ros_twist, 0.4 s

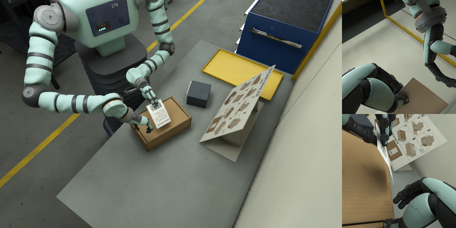R 497 -119 960, 0 0 -100, 67 74 -1, 30, tips 13 18 105, 18 61 106, 3 61 105. L 445 -21 1006, 87 -1 -50, -50 1 -87, 0, tips 13 -36 103, 17 -44 104, 4 -45 104. Base. Camera 969 -314 1773, -47 34 -81, 59 81 1

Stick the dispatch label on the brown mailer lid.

right_twist: {linear: {x: -0.002, y: 0.012, z: -0.008}, angular: {x: 0.00, y: 0.00, z: 0.02}}
right_gripper: {position: 0.029}
right_thumb: {thumb_x: 0.000, thumb_y: 0.000, thumb_z: 0.000}
right_index: {index_x: 0.000, index_y: 0.000, index_z: 0.000}
right_middle: {middle_x: 0.000, middle_y: 0.000, middle_z: 0.000}
left_twist: {linear: {x: -0.013, y: 0.000, z: -0.074}, angular: {x: 0.00, y: 0.02, z: -0.01}}
left_gripper: {position: 0.000}
left_thumb: {thumb_x: 0.000, thumb_y: 0.000, thumb_z: 0.000}
left_index: {index_x: 0.000, index_y: 0.000, index_z: 0.000}
left_middle: {middle_x: 0.000, middle_y: 0.000, middle_z: 0.000}
cmd_vel: {linear: {x: 0.000, y: 0.000}, angular: {z: 0.000}}
